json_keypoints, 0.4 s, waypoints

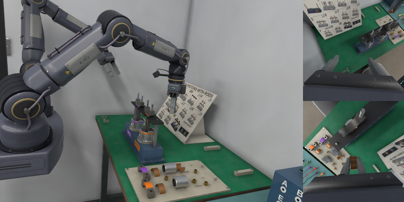R 610 -117 213, 1 -2 -100, 59 81 -1, 20. L 451 285 298, 47 -33 -82, -57 -82 0, 92. Base. Camera 152 -910 484, 39 88 -25, 92 -38 10
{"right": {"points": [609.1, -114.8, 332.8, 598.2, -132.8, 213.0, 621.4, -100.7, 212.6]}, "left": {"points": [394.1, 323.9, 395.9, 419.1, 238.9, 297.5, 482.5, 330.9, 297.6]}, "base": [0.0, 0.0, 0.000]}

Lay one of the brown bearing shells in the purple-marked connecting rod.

{"right": {"points": [581.6, -38.0, 425.3, 572.5, -45.8, 305.5, 589.8, -35.6, 305.2]}, "left": {"points": [394.1, 324.2, 395.8, 419.1, 239.2, 297.5, 482.5, 331.2, 297.6]}}
